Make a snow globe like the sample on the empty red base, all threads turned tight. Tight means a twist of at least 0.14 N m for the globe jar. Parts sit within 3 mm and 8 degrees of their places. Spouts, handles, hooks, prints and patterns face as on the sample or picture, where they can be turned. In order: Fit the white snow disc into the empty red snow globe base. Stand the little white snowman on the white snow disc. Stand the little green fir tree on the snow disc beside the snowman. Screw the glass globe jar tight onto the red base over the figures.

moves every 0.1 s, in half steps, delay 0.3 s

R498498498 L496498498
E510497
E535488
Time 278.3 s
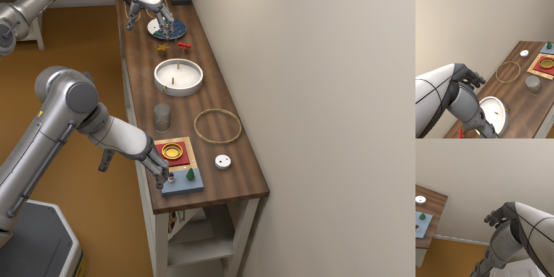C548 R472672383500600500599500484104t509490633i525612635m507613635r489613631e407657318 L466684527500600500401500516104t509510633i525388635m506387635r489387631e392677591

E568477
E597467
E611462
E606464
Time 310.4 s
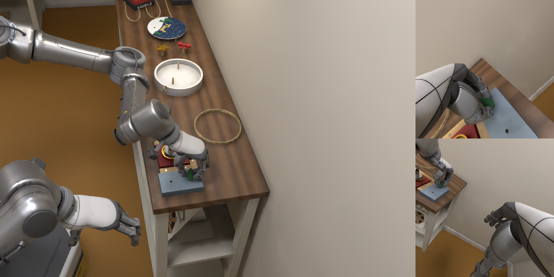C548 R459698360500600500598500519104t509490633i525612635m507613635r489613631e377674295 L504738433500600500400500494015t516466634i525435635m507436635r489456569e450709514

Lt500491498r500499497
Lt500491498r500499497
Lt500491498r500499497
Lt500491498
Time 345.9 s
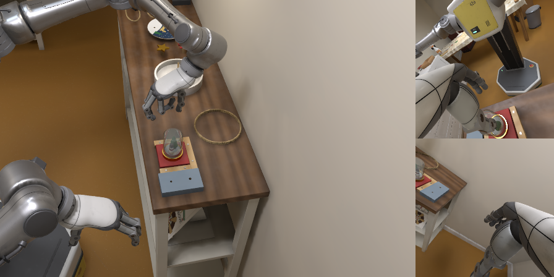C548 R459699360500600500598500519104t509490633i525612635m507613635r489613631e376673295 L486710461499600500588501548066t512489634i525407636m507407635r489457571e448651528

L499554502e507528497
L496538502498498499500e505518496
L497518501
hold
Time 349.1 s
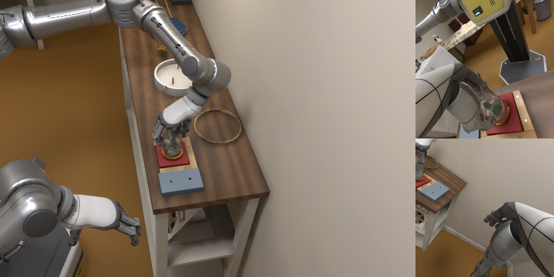C548 R458698360500600500598500519104t509490633i525612635m507613635r489613631e376673295 L490725457500600500589500546050t513484634i526418635m507417635r489455562e452661521

L499500502501532498500t501480497r499499499
L499498502501518498500t501480497
L499498502500508500500t501480497
Lt501480497
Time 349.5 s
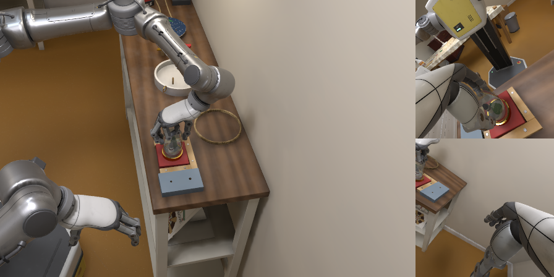C548 R459699360500600500598500519104t509490633i525612635m507613635r489613631e376673295 L490725457500600500599500515050t513484634i526418635m506417635r489454560e453662515

Lt501480497
Lt500485498i499510499m501508498
L497498501t500495500i500503500m500503500
Lt500501500i500499500m500499500
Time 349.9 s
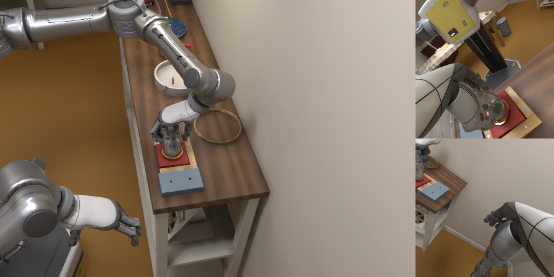C548 R458698360500600500598500519104t509490633i525612635m507613635r489613631e376673295 L490725457499600500599501514051t513484634i526418636m506416635r488454560e453662514

L497496501
L499492502i500499500m500499500
L498482503t500501500m500499500
L496468502t500503500i500498500m500497500
L495448504500496500500t499506500i500492500m500493500r500501503e495474497
L491432511500490500500t499507500i500490500m501492500r500501506e490462508
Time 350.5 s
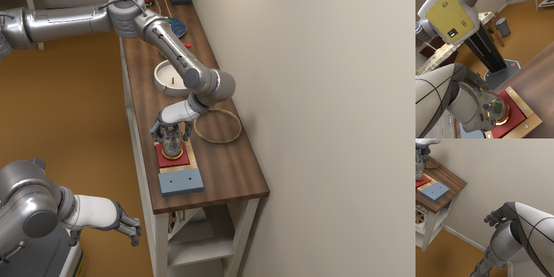C548 R459699360500600500598500519104t509490633i525612635m507613635r489613631e376673295 L490724457500600500599500512055t513486634i526415636m506414636r488454560e453661514

L476426532500480500500t499504500i500493500m501495500r500501507e480456546
L459430553500472500500r501501506
L449448565500470500500r501501505
L447470569500472500500r501501504
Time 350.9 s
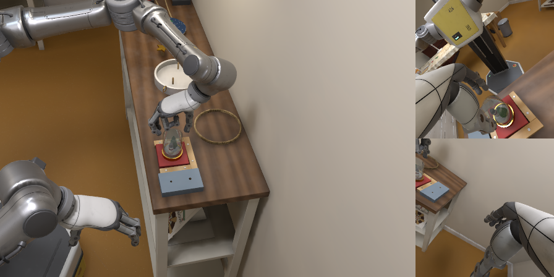C548 R459699360500600501598500519104t509490633i525612635m507613635r489613631e376673295 L489712458500600500598500517068t512492634i526407636m506407636r489455564e450653519

L453482560499480502500r500501503
L462488547499486502500e470488554
L479492527
L492496509
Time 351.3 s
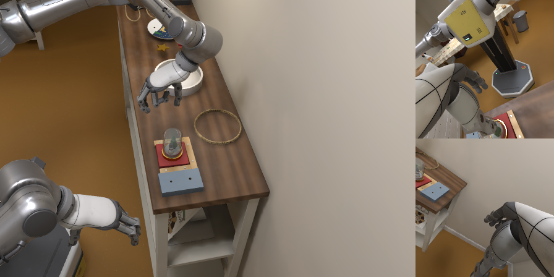C548 R458698360500600500598500519104t509490633i525612635m507613635r489613631e376673295 L478703472501600500593499538070t512492634i526406636m507407635r490456570e441647540

L497500501
hold
hold
hold
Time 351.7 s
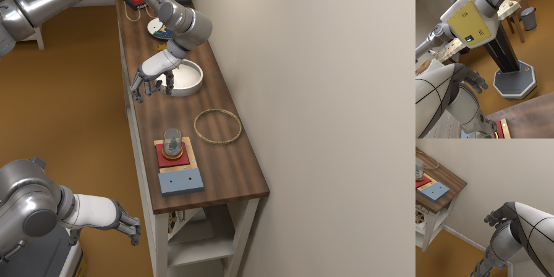C548 R458698360500600500598500518104t509490633i525612635m507613635r489613631e376673295 L475702476501600500591500542070t512492634i526406636m507407635r489457571e439645544

hold
hold
hold
hold
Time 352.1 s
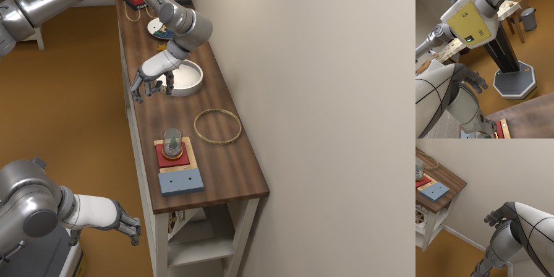C548 R459698360500600500598500519104t509490633i525612635m507613635r489613631e376673295 L475702476500600500591500542070t512492634i526406636m507407635r489457571e439645544

hold
hold
hold
hold
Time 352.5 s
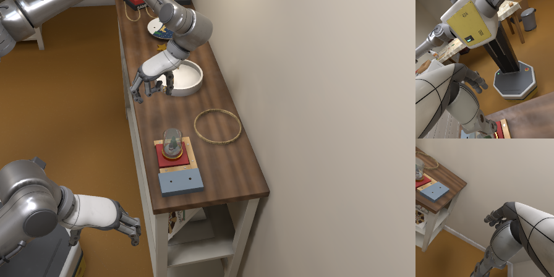C548 R459698360500600500598500519104t509490633i525612635m507613635r489613631e376673295 L475702476500600500591500542070t512492634i526406636m507407635r489457571e439646544

hold
L497498501
done
